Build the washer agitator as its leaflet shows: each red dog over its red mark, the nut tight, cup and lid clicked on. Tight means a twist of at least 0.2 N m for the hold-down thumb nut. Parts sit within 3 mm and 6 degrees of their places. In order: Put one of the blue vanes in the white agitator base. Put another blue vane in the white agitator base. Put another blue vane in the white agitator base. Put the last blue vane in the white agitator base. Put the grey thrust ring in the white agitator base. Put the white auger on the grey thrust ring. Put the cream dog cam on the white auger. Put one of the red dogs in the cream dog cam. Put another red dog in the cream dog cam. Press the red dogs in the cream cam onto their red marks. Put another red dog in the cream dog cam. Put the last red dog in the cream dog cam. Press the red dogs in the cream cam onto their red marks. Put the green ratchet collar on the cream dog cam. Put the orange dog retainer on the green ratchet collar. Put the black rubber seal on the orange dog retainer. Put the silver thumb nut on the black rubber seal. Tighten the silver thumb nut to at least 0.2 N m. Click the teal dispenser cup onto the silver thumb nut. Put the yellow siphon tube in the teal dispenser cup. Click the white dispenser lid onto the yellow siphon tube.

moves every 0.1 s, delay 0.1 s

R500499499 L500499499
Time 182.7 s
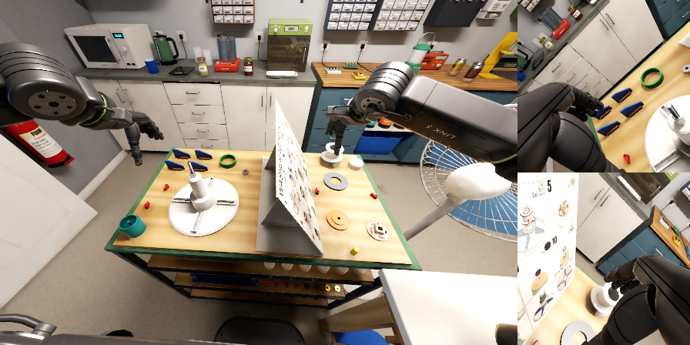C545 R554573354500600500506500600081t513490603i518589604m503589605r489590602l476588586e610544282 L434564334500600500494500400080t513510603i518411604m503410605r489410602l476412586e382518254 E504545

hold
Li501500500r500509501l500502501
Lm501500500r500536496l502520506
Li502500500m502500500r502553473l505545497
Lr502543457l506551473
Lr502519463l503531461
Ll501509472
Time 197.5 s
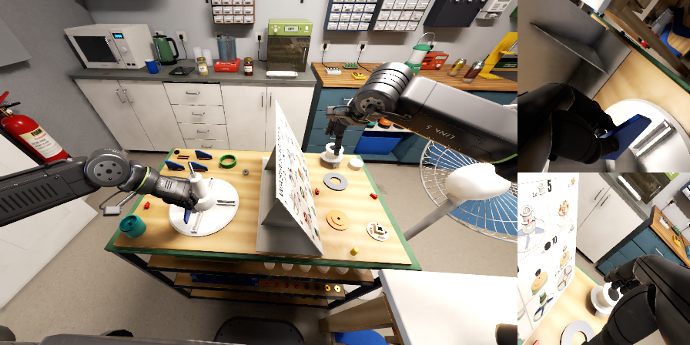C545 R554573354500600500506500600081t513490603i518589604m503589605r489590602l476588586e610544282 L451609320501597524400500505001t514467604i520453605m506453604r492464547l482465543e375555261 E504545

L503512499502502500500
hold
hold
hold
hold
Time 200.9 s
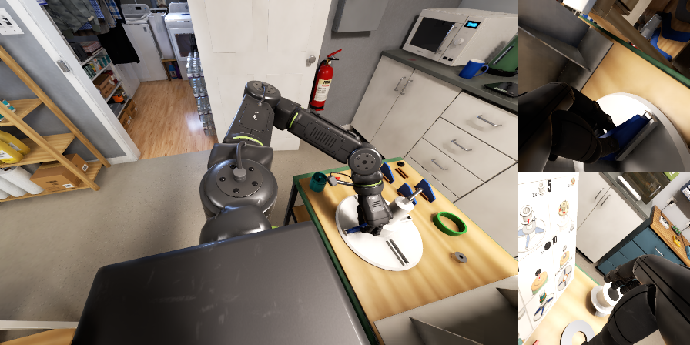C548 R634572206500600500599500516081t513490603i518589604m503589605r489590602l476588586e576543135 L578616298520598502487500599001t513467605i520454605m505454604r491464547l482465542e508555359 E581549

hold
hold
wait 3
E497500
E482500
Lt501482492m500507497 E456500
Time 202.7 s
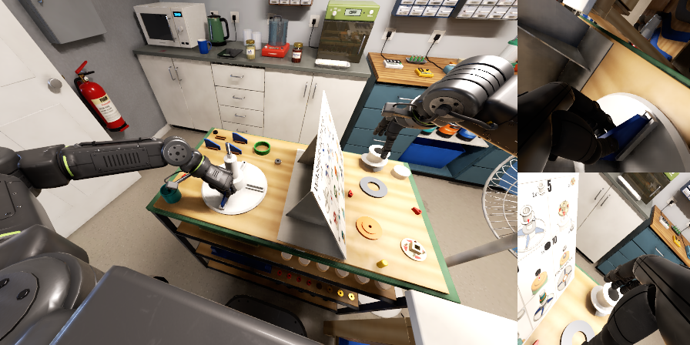C548 R567572349500600500517500599081t513490603i518589604m503589605r489590602l476588586e615543271 L462616326504598520402500519001t513467604i520454605m506453605r491464547l482465542e381555279 E510549

hold
hold
hold
hold
hold
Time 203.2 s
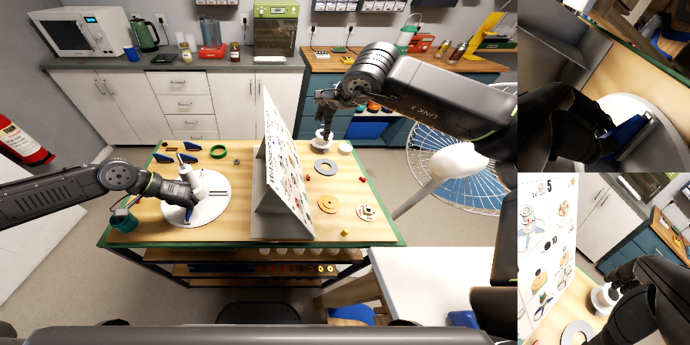C548 R546572358500600500500500600081t513490603i518589604m503589605r489590602l476588586e606543290 L446616318501598521400500503001t513467604i520454605m506453605r491464547l482465542e375555258 E500549

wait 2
Lt501491497i499505498m499504498
Lt501500500i500501500m500501500
Lt500501500i500499500m500499500
Lt500501500i500498500m500498500
Lt500501500i500497500m500497500
L500500499t500502500i500497500m500497500
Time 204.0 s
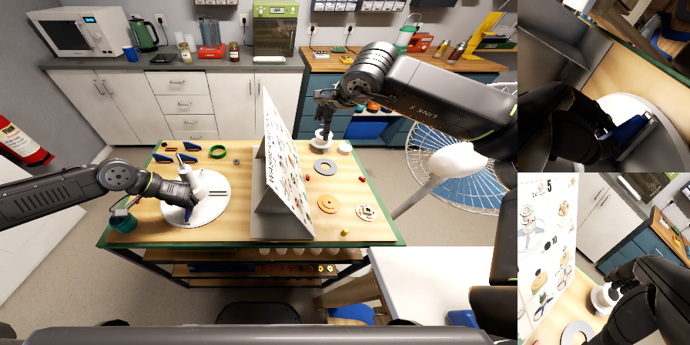C548 R546572358500600500500500600081t513490603i518589604m503589605r489590602l476588586e606543290 L446616318501598520400500503005t513469605i520452605m505452605r491464547l482465542e375555258 E500549

Lt500508500i500492500m500492500r500502502l500500502
Lt500509500i500492500r500501503l500501503
Lm500494501r500502506l501502505
Lr500500504l500501503
Lm500499500r500500502l500500503
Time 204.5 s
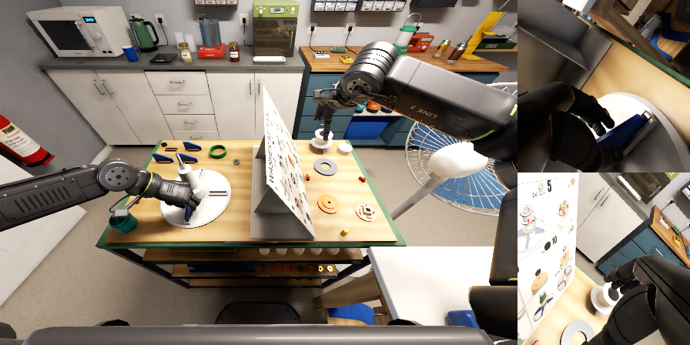C548 R546572358500600500500500600081t513490603i518589604m503589605r489590602l476588586e606543290 L446616318501598520400500503023t513478605i520443605m506443605r491466552l482467547e375555258 E500549

Lr500500502l500500502
hold
Lr500500502l501500501
L500497499l501500501
L500492499r500500501
L498485497
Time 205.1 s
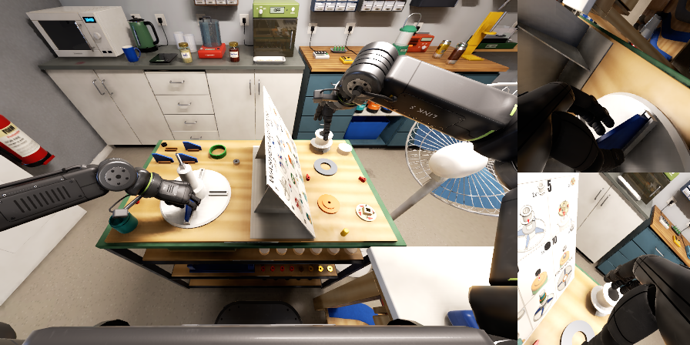C548 R546572358500600500500500600081t513490603i518589604m503589605r489590602l476588586e606543290 L446615318501598520400500503024t513479605i520442605m506443605r491466555l482467550e375555258 E500549

L493479493
L483479486
L470485476
L461492477
L456498488
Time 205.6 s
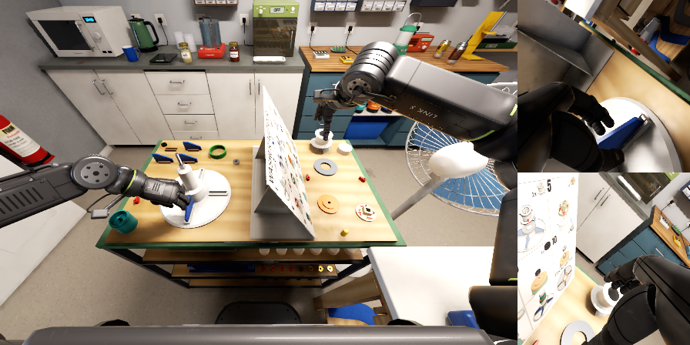C548 R546572358500600500500500600081t513490603i518589604m503589605r489590602l476588586e606543290 L438609312501598521400500502024t513479605i520442605m506443605r491466555l482467550e372553247 E500549

L455502508
L456504528
L463505543498497500500
L473505552495493500500
L487504557492488501500e512501553
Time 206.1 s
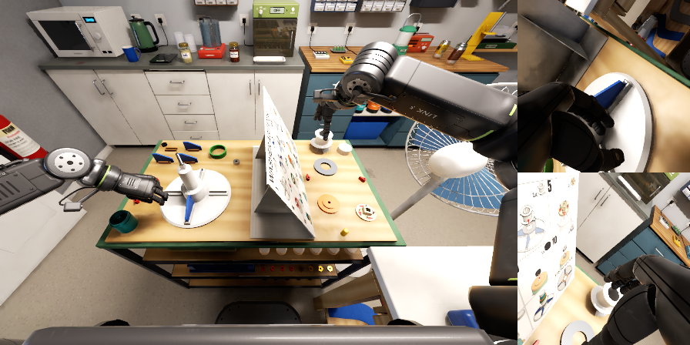C548 R546572358500600500500500600081t513490603i518589604m503589605r489590602l476588586e606543290 L422610323501598518400501500024t513479605i520442605m506443605r491466555l482467550e373554249 E500549

L501503560490485501500e518500560
L510502557488483500500e522499560
L513501549488482499500
L511500535490484499500
L507500519
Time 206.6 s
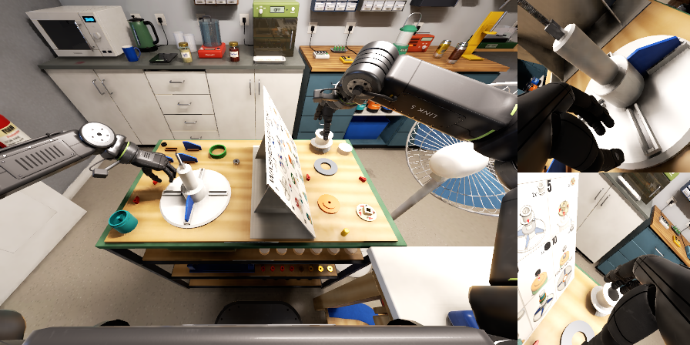C548 R546572358500600500500500600081t513490603i518589604m503589605r489590602l476588586e606542289 L423611343500600502402501478024t513479605i520442605m506443605r491466555l482467550e380554270 E500549

hold
hold
hold
hold
L501499500
R501497499 L501497500
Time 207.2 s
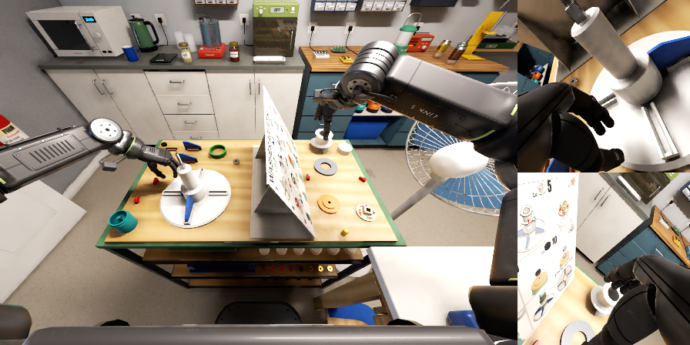C548 R546572358500600500500500600081t513490603i518589604m503589605r489590602l476588586e606543290 L424611345500600500403500474024t513479605i520442605m506443605r491466555l482467550e381554272 E500549

R500492498e499494501 L500492499e501493503
R500486498e499488501 L500486499e501486502
R500480499e499481501 L500480499e501480502
R501475499e499477501 L501474499e501477502
R501470499e499474501 L501470499e501475502
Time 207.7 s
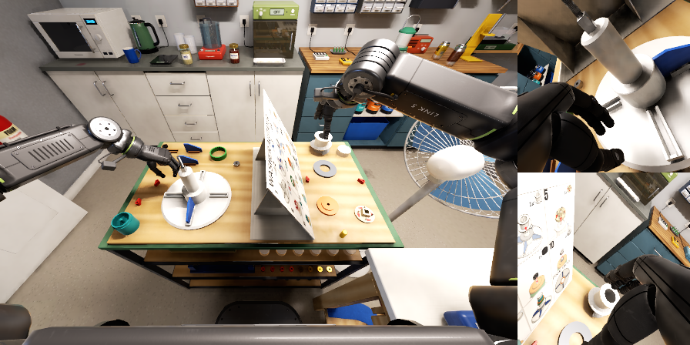C548 R546571358500600500500500600081t513490603i518589604m503589605r489590602l476588586e606542290 L424611345500600500403500474024t513479605i520442605m506443605r491466555l482467550e381553272 E500549

R501469499e499473501 L501469498e501473502
R500469499e499472501 L500469498e501472502
R500471499e499472501 L500470499e501472502
R500471499e499472501 L500471499e501473502
R501473499e499473501 L501472499e501473503
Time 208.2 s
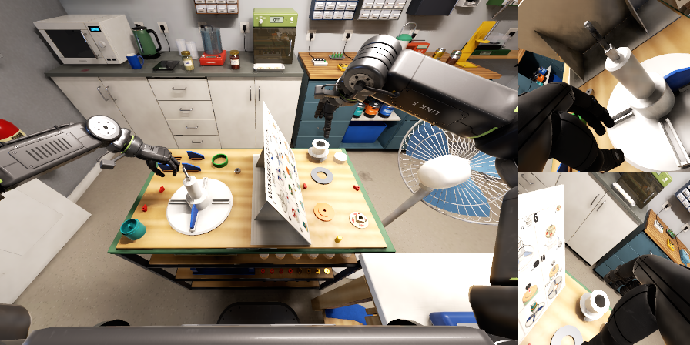C548 R546570358500600500500500600081t513490603i518589604m503589605r489590602l476588586e606543290 L424610345500600500403500474024t513479605i520442605m506443605r491466555l482467550e381554272 E500549

R501472498e499474501 L501472499e501473502
R501473498e499474501 L501473499e501474502
R501473498e499474501 L501473499e501474502
R500474499e499474501 L501474499e501474502
R500475499e499475501 L500474499e501475502
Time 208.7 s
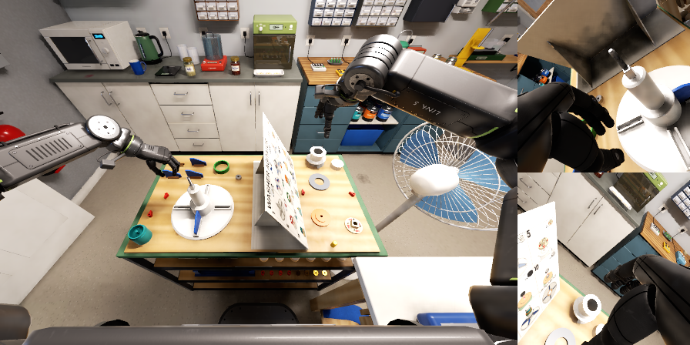C548 R546570358500600500500500600081t513490603i518589604m503589605r489590602l476588586e606542290 L424609345500600500403500474024t513479605i520442605m506443605r491466555l482467550e381553272 E500549

R500475499e499476501 L500474499e501476502
R501475499e499476501 L500475498e501476502
R501475499e499476501 L501475498e501476502
R501475499e499476501 L501475498e501476502
R501476498e499477501 L501476499e502477503
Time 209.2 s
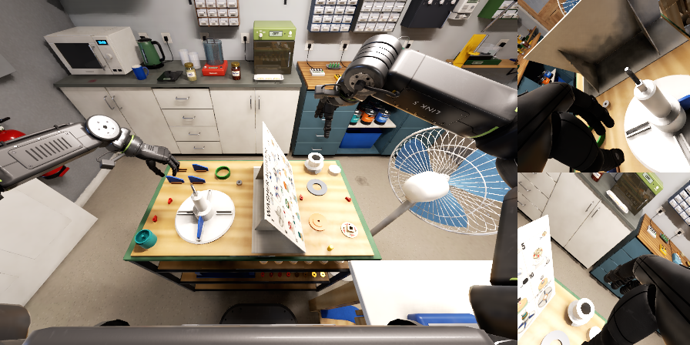C548 R546570358500600500500500600081t513490603i518589604m503589605r489590602l476588586e606542290 L424609345500600500403500474024t513479605i520442605m506443605r491466555l482467550e381553271 E500549

R501476498e499477501 L501476499e502477503
R501476498e499477501 L501476499e502477503
R500476499e499476501 L500476499e501476502
R500475499e499476501 L500475499e501476502
R500475499e499476501 L500475499e501477502
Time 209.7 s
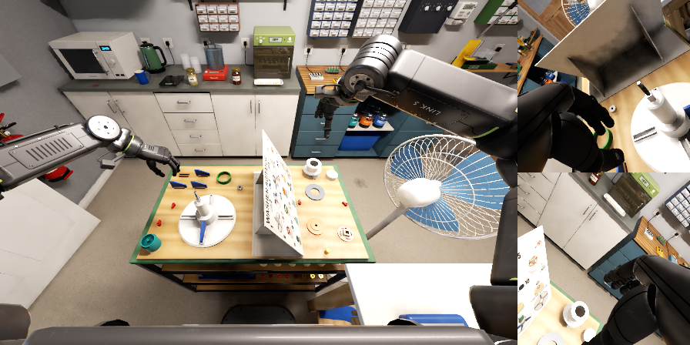C548 R546570358500600500500500600081t513490603i518589604m503589605r489590602l476588586e606542290 L424609345500600500403500474024t513479605i520442605m506443605r491466555l482467550e381553272 E500549

R501476499e499477501 L501475498e501477502
R501477498e499478501 L501477498e501477502
R501479498e500479501 L501479499e502478503
R501483498e500480501 L501482499e502479503
R501488499e500485501 L501488499e501485504
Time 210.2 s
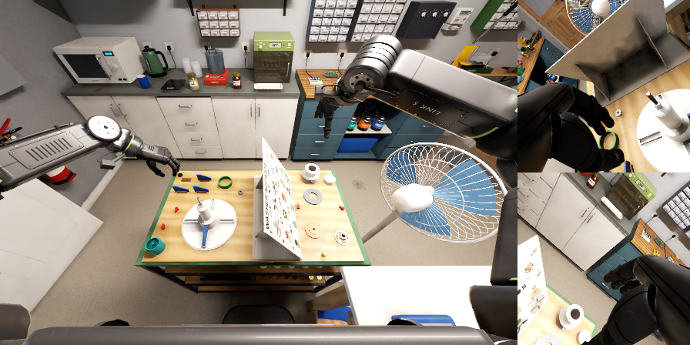C548 R546571358500600500500500600081t513490603i518589604m503589605r489590602l476588586e606542289 L424610345500600500403500474024t513479605i520442605m506443605r491466555l482467550e381553272 E500549

hold
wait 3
R500499498
hold
hold
B500504500
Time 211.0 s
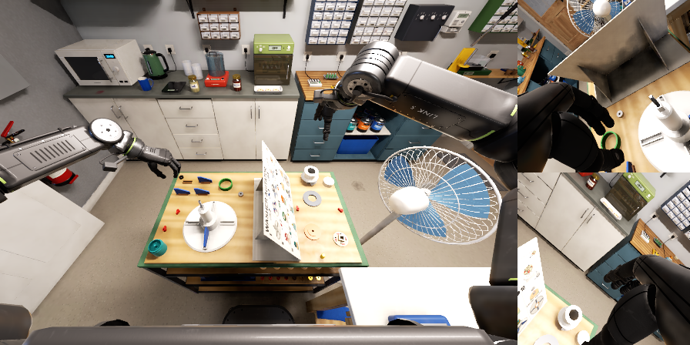C548 R546572358500600500500500600081t513490603i518589604m503589605r489590602l476588586e607543289 L424612345500600500403500474024t513479605i520442605m506443605r491466555l482467550e381554272 E500549

B499510500
B497517500
L496500498 B496523500
B496530501
B495536501
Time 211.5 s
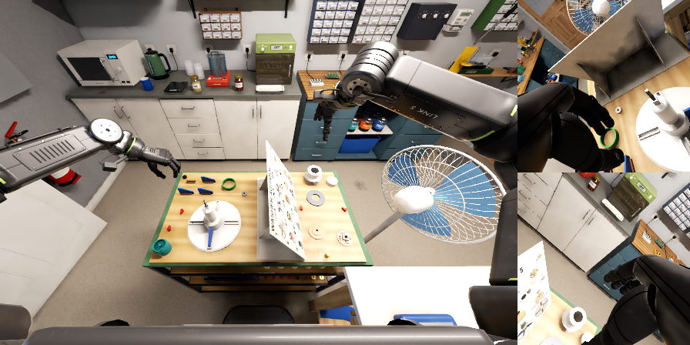C548 R546572358500600500500500600081t513490603i518589604m503589605r489590602l476588586e603543289 L423611345500600500403500474024t513479605i520442605m506443605r491466555l482467550e378554271 E500549

B495542500
B494547500
B493551501
B492554501
B492558501
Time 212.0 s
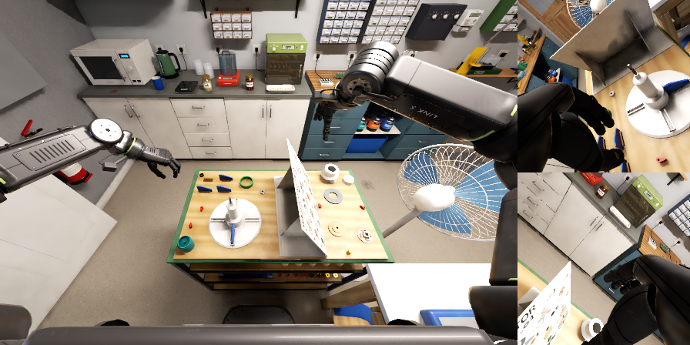C549 R546572358500600500500500600081t513490603i518589604m503589605r489590602l476588586e603543289 L424612345500600500403500474024t513479605i520442605m506443605r491466555l482467550e377554271 E500549

B492561501
B492562500
B492563500
B492563501
B491562501
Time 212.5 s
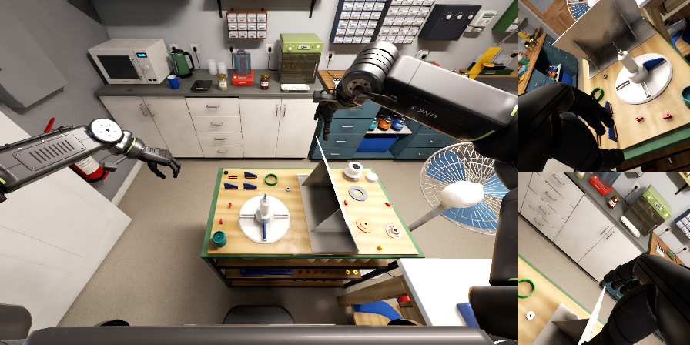C548 R546572358500600500500500600081t513490603i518589604m503589605r489590602l476588586e603543289 L424612345500600500403500474024t513479605i520442605m506443605r491466555l482467550e378554271 E500549

B491560501
B492558501
B493555501
B493552500
B494547500
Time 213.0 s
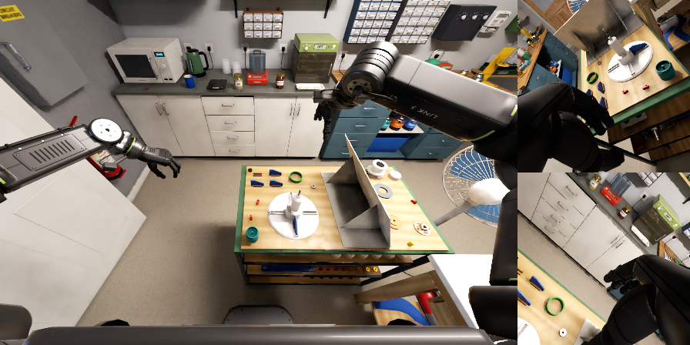C548 R546572358500600500500500600081t513490603i518589604m503589605r489590602l476588586e604543289 L424612345500600500403500474024t513479605i520442605m506443605r491466555l482467550e379554272 E500549

B494542501
B495536501
B496530500
B497524500
B498518500
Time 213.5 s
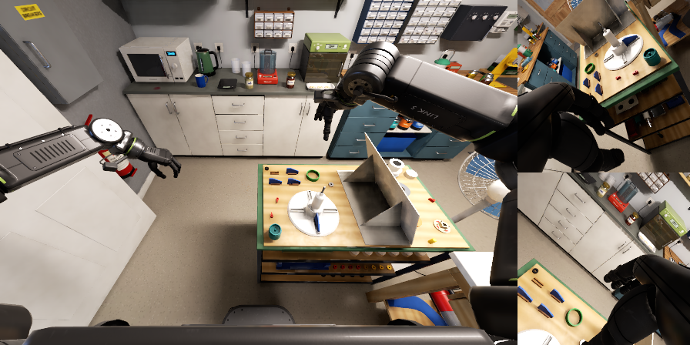C548 R546572358500600500500500600081t513490603i518589604m503589605r489590602l476588586e607543289 L425612345500600500403500474024t513479605i520442605m506443605r491466555l482467550e381554272 E500549

B499511500
hold
B500503497
B500506491
B500510485
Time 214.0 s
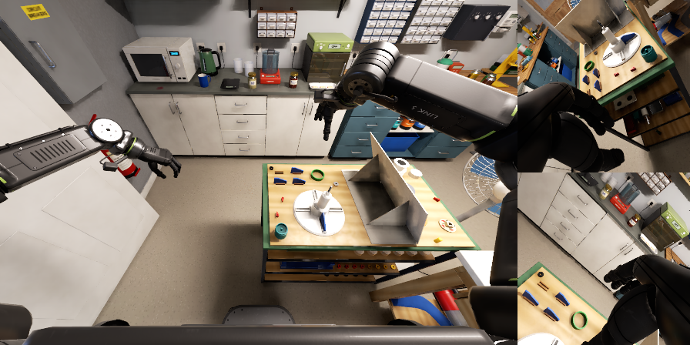C548 R546572358500600500500500600081t513490603i518589604m503589605r489590602l476588586e606543289 L424611345500600500403500474024t513479605i520442605m506443605r491466555l482467550e380554272 E500549

B501514480
B501518475
B501522469
B502526463
B502529458
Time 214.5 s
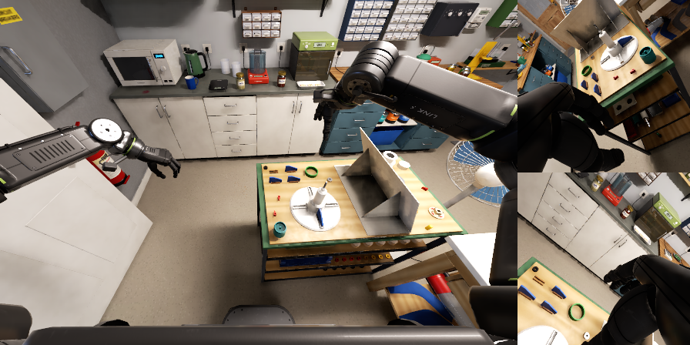C548 R546572358500600500500500600081t513490603i518589604m503589605r489590602l476588586e606543288 L424612345500600500403500474024t513479605i520442605m506443605r491466555l482467550e380554274 E500549

B503533453
B503536449
B503539444
B504542440
B505545436
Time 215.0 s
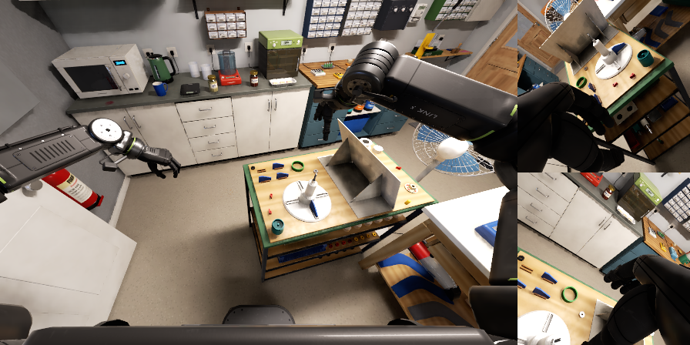C548 R546572358500600500500500600081t513490603i518589604m503589605r489590602l476588586e605543287 L424612345500600500403500474024t513479605i520442605m506443605r491466555l482467550e380554275 E500549

B505548432
B505550429
B505552426
B506554423
B506556421
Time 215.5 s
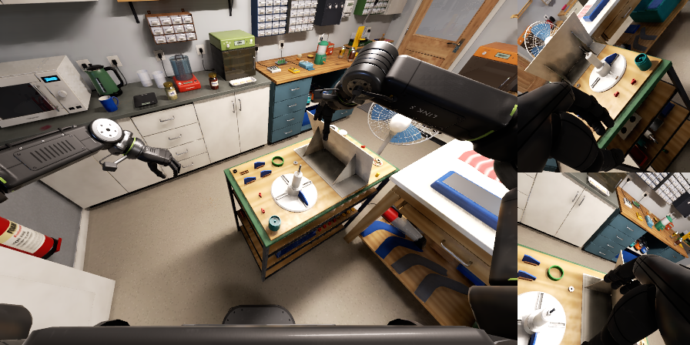C548 R546572358500600500500500600081t513490603i518589604m503589605r489590602l476588586e605543287 L424612345500600500403500474024t513479605i520442605m506443605r491466555l482467550e380554276 E500549

B506557419
B506557417
B507558416
B507559416
B507560415
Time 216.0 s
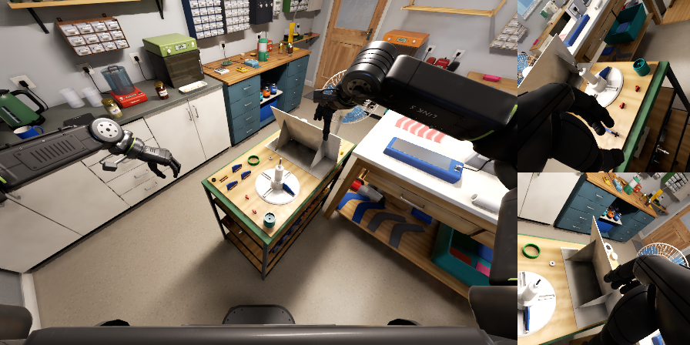C548 R546572358500600500500500600081t513490603i518589604m503589605r489590602l476588586e605543287 L424612346500600500403500474024t513479605i520442605m506443605r491466555l482467550e380554277 E500549

B507560415
B507559415
B507558416
B506558418
B506557420
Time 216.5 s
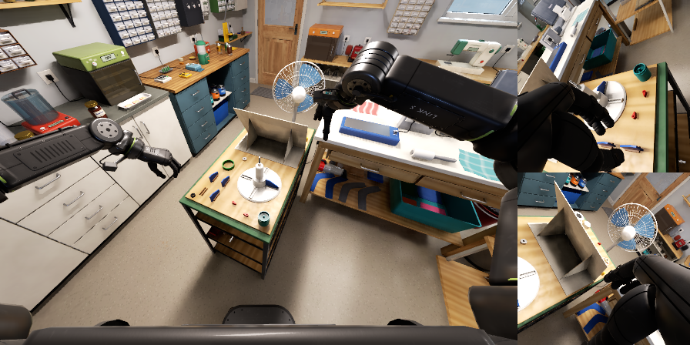C548 R546572358500600500500500600081t513490603i518589604m503589605r489590602l476588586e607543290 L424612346500600500403500474024t513479605i520442605m506443605r491466555l482467550e381554272 E500549

B506555421
B506553423
B505552426
B505550429
B505547433
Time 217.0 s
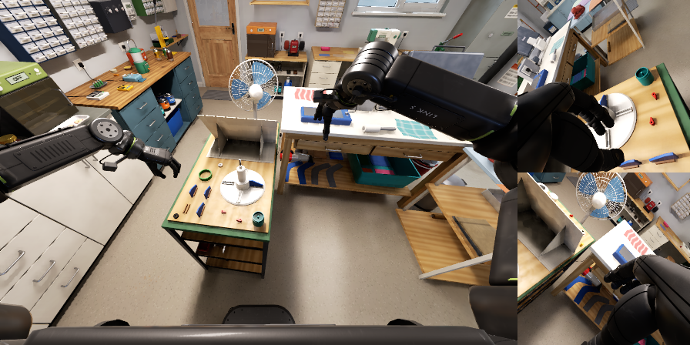C548 R546572358500600500500500600081t513490603i518589604m503589605r489590602l476588586e606543287 L424612345500600500403500474024t513479605i520442605m506443605r491466555l482467550e380554275 E500549

B505545437
B504542440
B503539444
B503536449
B503532454
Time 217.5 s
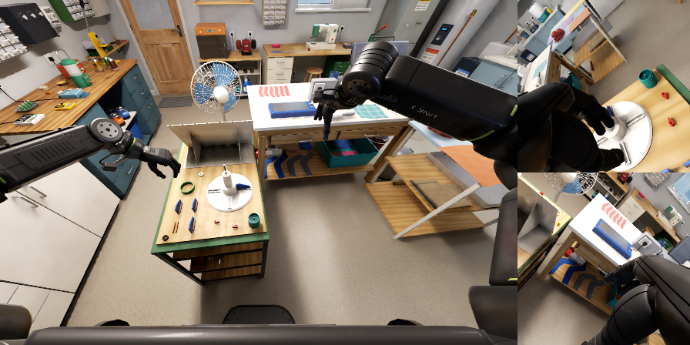C548 R546572358500600500500500600081t513490603i518589604m503589605r489590602l476588586e606543288 L424612345500600500403500474024t513479605i520442605m506443605r491466555l482467550e381554274 E500549

B502529459
B501525464
B501521469
B501518475
B501514481
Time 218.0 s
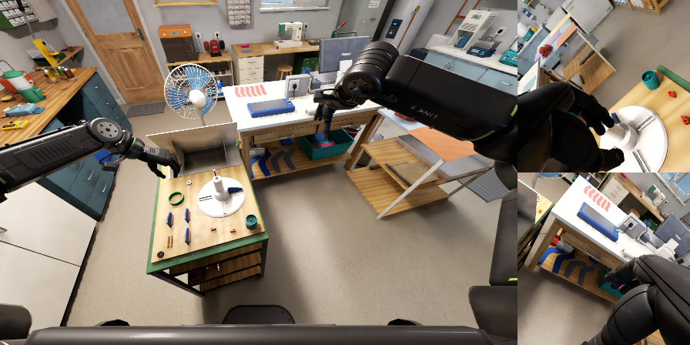C548 R546572358500600500500500600081t513490603i518589604m503589605r489590602l476588586e607543289 L424612345500600500403500474024t513479605i520442605m506443605r491466555l482467550e381554273 E500549

B501510486
B500506492
hold
hold
hold
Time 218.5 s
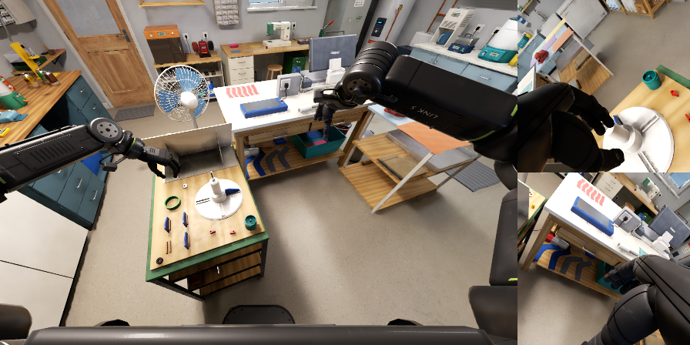C548 R546572358500600500500500600081t513490603i518589604m503589605r489590602l476588586e607543289 L424612345500600500403500474024t513479605i520442605m506443605r491466555l482467550e381554271 E500549

hold
hold
hold
hold
hold
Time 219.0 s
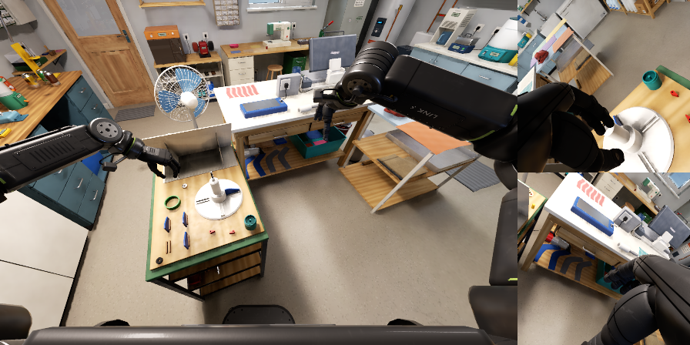C548 R546572358500600500500500600081t513490603i518589604m503589605r489590602l476588586e607543289 L424612345500600500403500474024t513479605i520442605m506443605r491466555l482467550e381554272 E500549

hold
L498522495500499500500
L495545492500498500500
L492563489500497500500
L491570489
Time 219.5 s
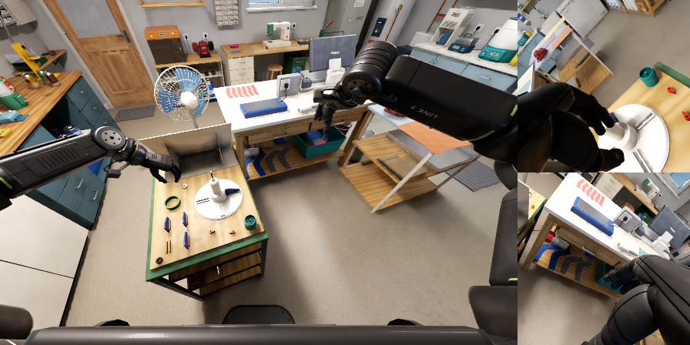C548 R546572358500600500500500600081t513490603i518589604m503589605r489590602l476588586e606543290 L423623344500600500404500472024t513479605i520442605m506443605r491466555l482467550e381558272 E500549

L490572488500497500500e506525505
L491572487
L491572487501497501500
L491570488501497501500
L493566490
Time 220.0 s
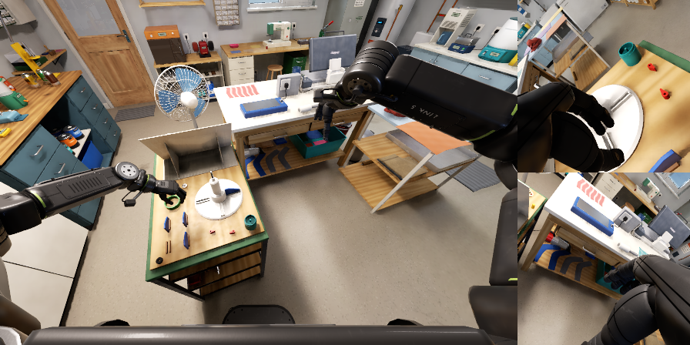C548 R546572358500600500500500600081t513490603i518589604m503589605r489590602l476588586e606543289 L419652340501600499405500469024t513479605i520442605m506443605r491466555l482467550e384569273 E500549

L494558491501498500500
L497540494e513522506
L499521496
hold
hold
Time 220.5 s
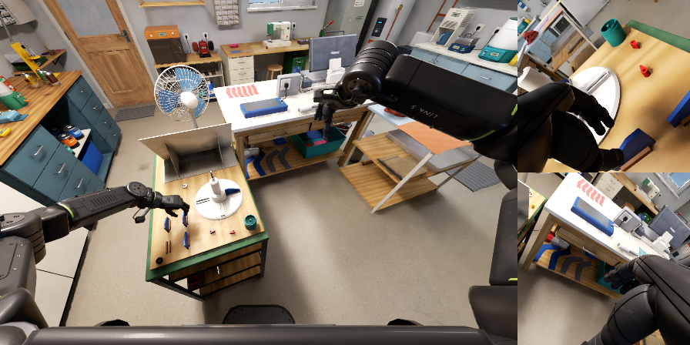C548 R546572358500600500500500600081t513490603i518589604m503589605r489590602l476588586e607543289 L417667338501600500405501467024t513479605i520442605m506443605r491466555l482467550e388577275 E500549

hold
hold
L500502500500499501500
L499505501
L500512501
L500518500
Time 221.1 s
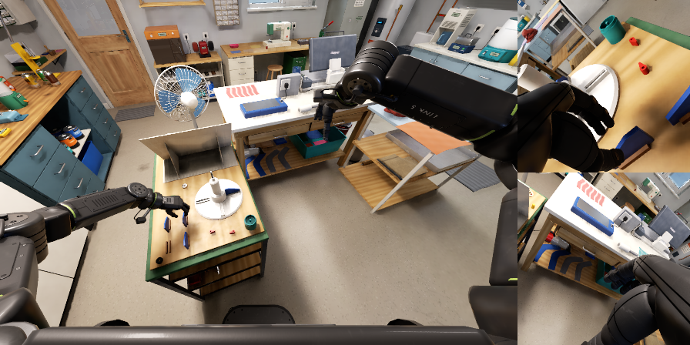C548 R546572358500600500500500600081t513490603i518589604m503589605r489590602l476588586e606543290 L417669338500600500406500467024t513479605i520442605m506443605r491466555l482467550e389579276 E500549

L501521499
L501520499
L501513499
hold
hold
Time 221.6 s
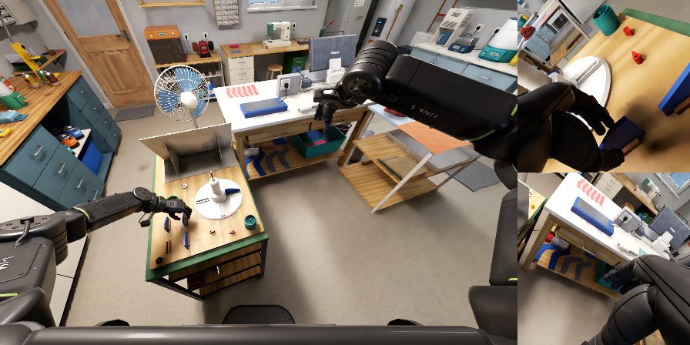C548 R546572358500600500500500600081t513490603i518589604m503589605r489590602l476588586e606543289 L417676338500600500406500467024t513479605i520442605m506443605r491466555l482467550e393584277 E500549

L500500499
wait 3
Lt500494500i500506500m500505500
hold
Lt500494500i500506500m500505500
Lt500494500i500506500m500505500
